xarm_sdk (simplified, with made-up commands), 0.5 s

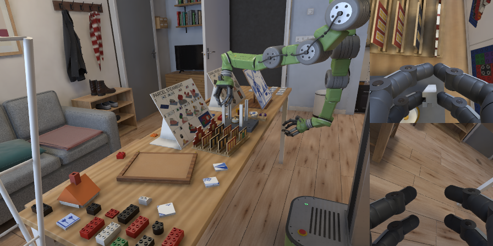R 322 -364 636, 88 -22 -42, 5 -84 55, 29, tips 18 -23 147, 18 22 147, -18 22 147, -18 -22 147. L 605 60 907, -2 45 -89, 100 -5 -4, 0, tips 19 8 146, 18 -5 146, -18 -15 147, -18 13 147. Base. Camera 130 1302 1278, 47 -81 -34, -87 -48 -7
right.set_servo_cartesian([321.8, -363.9, 635.5, 127.6, -46.5, 46.8])
right.set_gripper_position(198)
right.move_thumb(18.4, -23.0, 146.5)
right.move_index(18.4, 22.4, 146.6)
right.move_middle(-18.4, 22.4, 146.6)
right.move_ring(-18.4, -22.4, 146.6)
left.set_servo_cartesian([604.9, 59.5, 906.5, -177.2, -26.7, 85.9])
left.set_gripper_position(0)
left.move_thumb(18.5, 8.5, 145.8)
left.move_index(18.4, -5.1, 145.8)
left.move_middle(-18.4, -15.0, 146.7)
left.move_ring(-18.4, 13.2, 146.6)
base.move(0.0, 0.0, 0.0)

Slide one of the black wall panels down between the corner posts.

right.set_servo_cartesian([322.0, -364.1, 635.4, 127.5, -46.5, 46.9])
right.set_gripper_position(201)
right.move_thumb(18.4, -22.9, 146.6)
right.move_index(18.4, 22.7, 146.7)
right.move_middle(-18.4, 22.7, 146.7)
right.move_ring(-18.4, -22.8, 146.7)
left.set_servo_cartesian([604.7, 59.7, 905.9, -177.2, -26.8, 85.9])
left.set_gripper_position(184)
left.move_thumb(18.5, 22.3, 146.7)
left.move_index(18.4, -20.7, 146.7)
left.move_middle(-18.4, -22.6, 146.5)
left.move_ring(-18.4, 22.2, 146.4)
